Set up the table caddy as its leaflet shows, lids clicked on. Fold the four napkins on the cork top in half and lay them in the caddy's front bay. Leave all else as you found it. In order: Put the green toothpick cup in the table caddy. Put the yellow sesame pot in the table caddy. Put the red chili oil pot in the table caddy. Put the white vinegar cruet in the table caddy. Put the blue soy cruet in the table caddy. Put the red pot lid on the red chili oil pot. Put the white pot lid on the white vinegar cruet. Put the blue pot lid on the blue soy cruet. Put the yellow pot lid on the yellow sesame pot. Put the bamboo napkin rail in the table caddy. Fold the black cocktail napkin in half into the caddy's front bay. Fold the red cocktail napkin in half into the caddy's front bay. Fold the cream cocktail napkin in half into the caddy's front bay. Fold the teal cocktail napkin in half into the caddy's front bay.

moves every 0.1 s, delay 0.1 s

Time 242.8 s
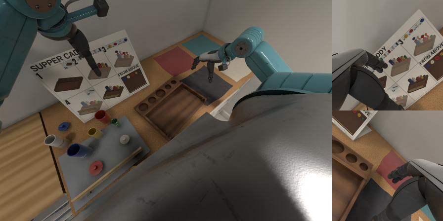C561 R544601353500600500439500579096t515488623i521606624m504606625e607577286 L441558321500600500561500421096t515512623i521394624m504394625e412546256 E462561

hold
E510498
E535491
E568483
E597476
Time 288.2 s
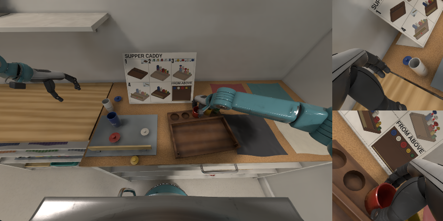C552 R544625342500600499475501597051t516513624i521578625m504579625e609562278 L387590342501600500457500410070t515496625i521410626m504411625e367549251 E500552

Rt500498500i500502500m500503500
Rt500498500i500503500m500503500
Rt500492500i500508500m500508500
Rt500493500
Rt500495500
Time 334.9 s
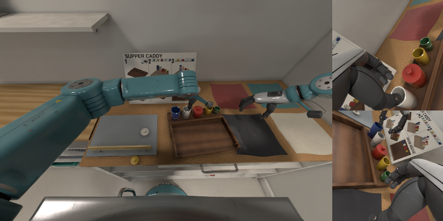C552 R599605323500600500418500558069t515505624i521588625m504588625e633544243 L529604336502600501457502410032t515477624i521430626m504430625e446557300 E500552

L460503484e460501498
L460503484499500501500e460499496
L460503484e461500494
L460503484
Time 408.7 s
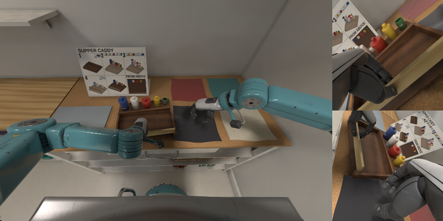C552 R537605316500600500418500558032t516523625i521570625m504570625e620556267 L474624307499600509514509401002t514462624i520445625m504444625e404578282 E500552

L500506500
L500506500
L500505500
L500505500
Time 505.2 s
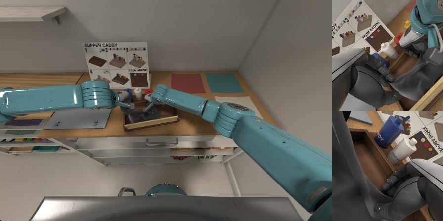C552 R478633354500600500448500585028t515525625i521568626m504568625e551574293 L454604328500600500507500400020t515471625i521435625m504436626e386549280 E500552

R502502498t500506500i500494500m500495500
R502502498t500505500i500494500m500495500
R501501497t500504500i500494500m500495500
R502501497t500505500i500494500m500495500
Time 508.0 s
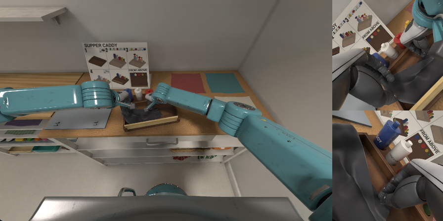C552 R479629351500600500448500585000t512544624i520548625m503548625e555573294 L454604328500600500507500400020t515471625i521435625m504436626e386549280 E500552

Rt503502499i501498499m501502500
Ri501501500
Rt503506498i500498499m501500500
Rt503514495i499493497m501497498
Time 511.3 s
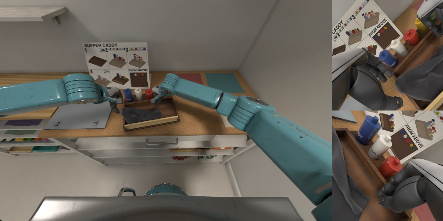C552 R490621357500600500453500588000t513541624i522548625m504549625e562569296 L444600330500600500507500400045t515483625i521423625m504424626e380546274 E500552

R508494504500501500500 L492497502
R505496503500501500500 L495498502
Rt500503498 L498499501
hold
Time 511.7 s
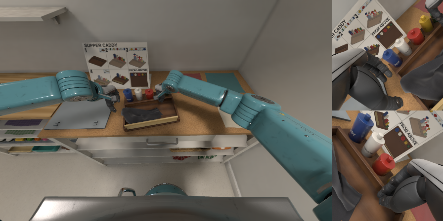C552 R493619358500600500455500589000t513541624i522548625m504549625e565568296 L441599331500600500507500400045t515483625i521423625m504424626e378545271 E500552

Rt500503499
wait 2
R499500499t500501499i501506501m500502500
R498501498499501500500t500489501i501516503m500513502
R496502497499502500500t500474501i503529503m499525503
R495502496499502499500t501471500i502531501m500526500
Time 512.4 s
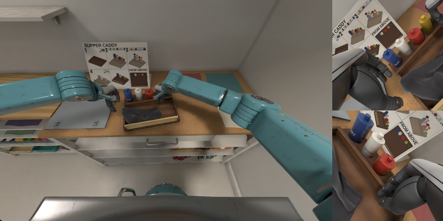C552 R492619358500600499456500590005t513536624i523555627m504557626e564568296 L441599331500600500507500400045t515483625i521423625m504424626e378545271 E500552

R494503495499502499500i499522499m501516499
R493503495498503499500t501491499i498511497m501510498
R492504494498504499500t501497500
R491504493498504499500i499501499
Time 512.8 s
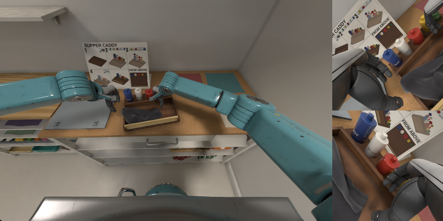C552 R489620356501600497459503591054t514511624i523582626m504579625e561568296 L441599331500600500507500400045t515483625i521423625m504424626e378545271 E500552

R491505493498504499500t501500501i499500500
R491505493498504499500
R491507494498503500500t500501500
R492509495499502500500t500502500i499499499
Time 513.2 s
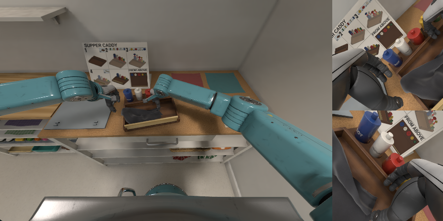C552 R485623353502600494465506593056t515511624i522582626m504581625e557569296 L441599331500600500507500400045t515483625i521423625m504424626e378545271 E500552

R495511496
R496512497
R496512498
R497512499
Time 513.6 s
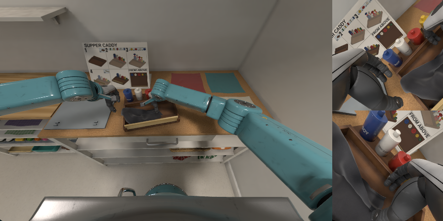C552 R483628351502600494466507594054t515512624i521581625m504581625e553572294 L441599331500600500507500400045t515483625i521423625m504424626e378545271 E500552

R498511499
R498510499
R498508499
R498507499
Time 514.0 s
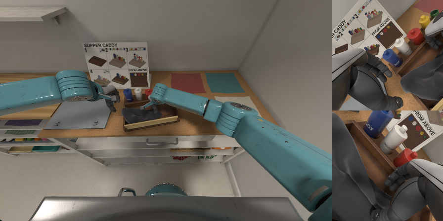C552 R482632351502600494466507594054t515513624i521581625m504581625e552573293 L441599331500600500507500400045t515483625i521423625m504424626e378545271 E500552

R499505500
R500503500
hold
hold
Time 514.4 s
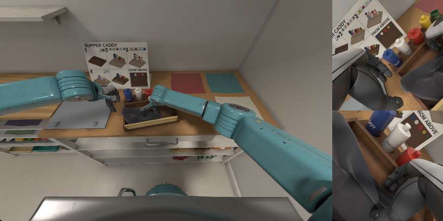C552 R482634350502600494466507594054t515513624i521581625m504581625e551574293 L441599331500600500507500400045t515483625i521423625m504424626e378545271 E500552

hold
R500500501t500505500i500495500m500496500
R499500502
R499500502i500495500m500495500
R499500502t500504500i500496500m500496500
Rt500504500i500496500m500496500e498495502
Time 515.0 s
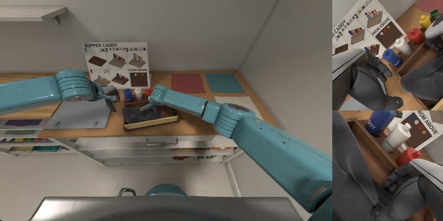C552 R482634351502600494466507594045t515517624i521577625m504577625e551574293 L441599331500600500507500400045t515483625i521423625m504424626e378545271 E500552

R499500502t500504500i500496500m500496500
Rt500504500i500496500m500496500e498493504
R499500502t500504500i500496500m500496500
Rt500504500i501496500m500496500
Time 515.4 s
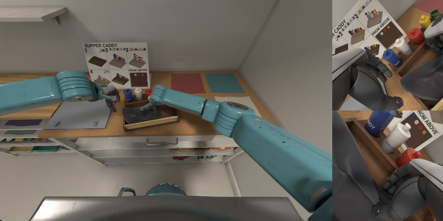C552 R481634352502600494466507594035t515522624i521571625m504571625e550572294 L441599331500600500507500400045t515483625i521423625m504424626e378546271 E500552

R500500502t500504500i501497500m500496500
R499499502t500504500i500497500m500496500
R499500502t500504500i500497500m500496500
R499500502t500504500i500497500m500496500
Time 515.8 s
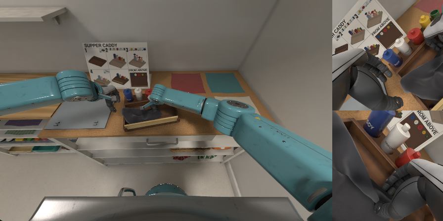C552 R481634353502600494466507594026t515526624i521567625m504567625e549571294 L441599331500600500507500400045t515483625i521423625m504424626e378545271 E500552

Rt500505500i500497500m500496500
R500500502t500505500i500497500m500496500
R500500502t500504500i500496500m500496500
R499500502t500505500m500496500
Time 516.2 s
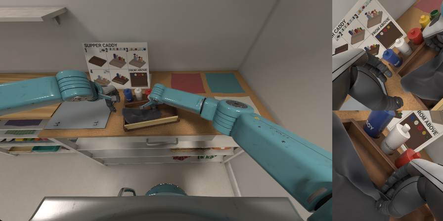C552 R481634354502600494466507594016t516531624i521563625m504562625e548571294 L441599331500600500507500400045t515483625i521423625m504424626e378545271 E500552

Rt500505500i500496500m500496500
R499500501t500505500i500496500m500496500
Rt499505500m500496500
Rt499505500i500496500m500495500
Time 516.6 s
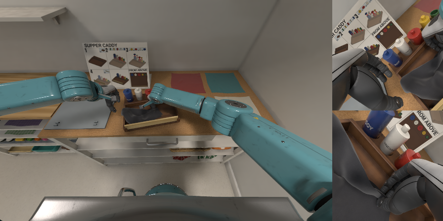C552 R480634354502600494466507594007t516536625i521559625m504557625e548571294 L441599331500600500507500400045t515483625i521423625m504424626e378545271 E500552

Rt500506500i500496500m500495500
Rt500507500i500495500m500495500
Rt501508499i500495500m500494499
Rt501504499i500494500m500493499
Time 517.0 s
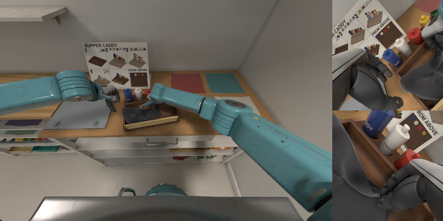C552 R480634354502600494466507594003t514538626i521557626m504554626e548571294 L441599331500600500507500400045t515483625i521423625m504424626e378545271 E500552

Ri500492499m500497498
Rt501504498i499491498m500498498
Rt501514496m500495497
Rt502525492i498488495m500491497
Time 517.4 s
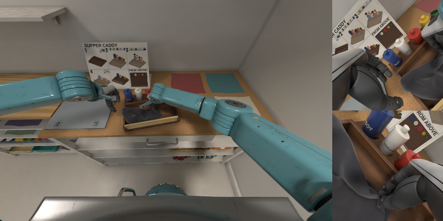C552 R480634354502600494466507594002t514536626i522552626m504553626e548571294 L441599331500600500507500400045t515483625i521423625m504424626e378545271 E500552

Rt504534487i498483492m501488495
Rt505535486i498482491m501488494
hold
Rm501487493
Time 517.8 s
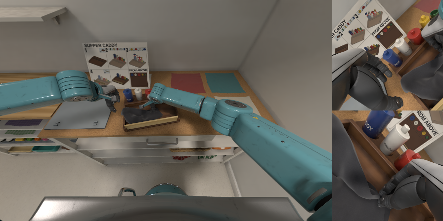C552 R480634354502600494466507594000t514537626i521552626m503553627e548571294 L441599331500600500507500400045t515483625i521423625m504424626e378545271 E500552

R501499500
R503498501
R504495502t505534486
R506493502501501500500
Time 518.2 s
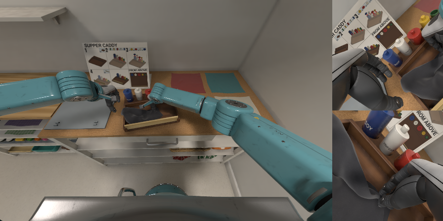C552 R481633354502600494466507594000t513537626i521553626m501552627e548571294 L441599331500600500507500400045t515483625i521423625m504424626e378545271 E500552

R508491502
R510490503502500501500
R511490504
R513491505501500501500
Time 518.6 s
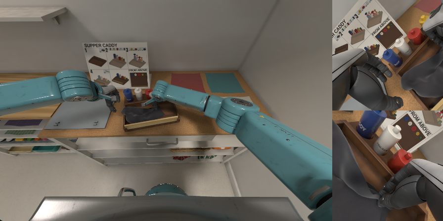C552 R485629355501600496467504594000t513538626i521553626m501552627e554570295 L441599331500600500507500400045t515483625i521423625m504424626e378545271 E500552

R515492505501500500500
R516493506501500500500e516494503
R516494506
R516494507501500500500
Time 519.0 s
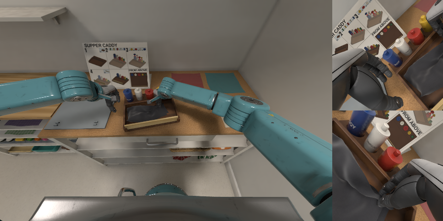C552 R491626358501600498467502594000t513538626i521553626m501552627e561568296 L441599331500600500507500400045t515483625i521423625m504424626e378545271 E500552

R516494507
R516494506501500501500
R516495506
R514496505
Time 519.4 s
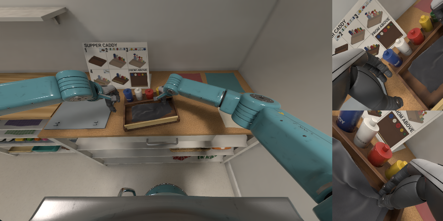C552 R497624360500600499467501594000t513538626i521553626m501552627e565567296 L441599331500600500507500400045t515483625i521423625m504424626e378545271 E500552

R511496505
R509497504501500500500
R507498503
R504498501
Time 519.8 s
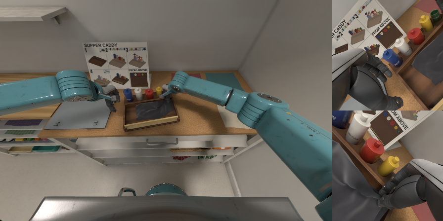C552 R503622362500600500467500594000t513538626i521553626m501552627e570566296 L441599331500600500507500400045t515483625i521423625m504424626e378545271 E500552

hold
hold
hold
R501501500
R500502498
